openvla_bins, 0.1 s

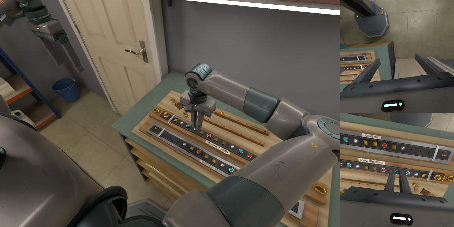R 115 54 719, 9 66 74, -81 -38 44, 14. L -413 -197 670, 8 67 74, -85 -33 40, 128. Base. Camera 666, -8 -66 -74

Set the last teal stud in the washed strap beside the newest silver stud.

115 133 125 128 128 128 0 128 128 128 128 128 128 255 128 128 128
